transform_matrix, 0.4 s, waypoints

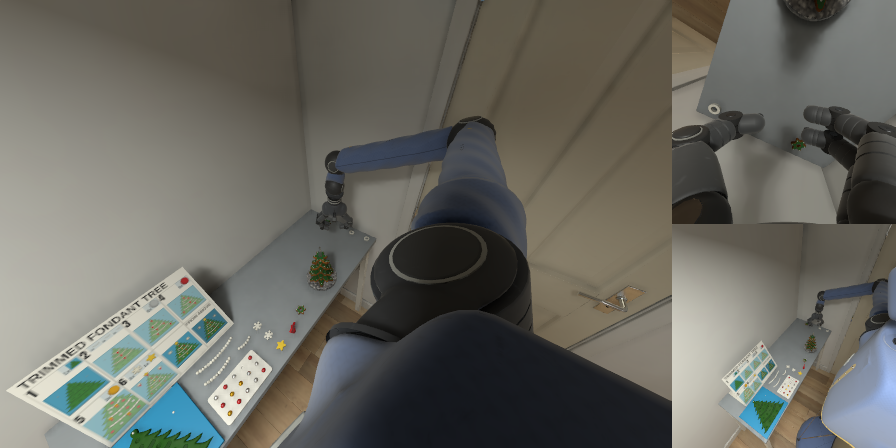R 557 -722 143, 8 -9 -99, 86 51 2, 44, tips 0 -34 158, 15 32 160, -15 33 160. Base. Head -55 43. Camera 101 -80 899, 42 -60 -68, -82 -57 0
matrix: -0.504 0.860 0.080 0.557 0.855 0.510 -0.093 -0.722 -0.120 0.022 -0.992 0.143; gripper: 0.044; thumb: 0.000 -0.034 0.158; index: 0.015 0.032 0.160; middle: -0.015 0.033 0.160
base: 0.000 0.000 0.000
head: -0.966 0.743

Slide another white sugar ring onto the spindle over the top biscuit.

matrix: -0.124 0.992 0.034 0.531 0.972 0.129 -0.194 -0.863 -0.197 0.009 -0.980 0.065; gripper: 0.045; thumb: 0.000 -0.035 0.159; index: 0.015 0.031 0.160
base: 0.000 0.000 -0.001
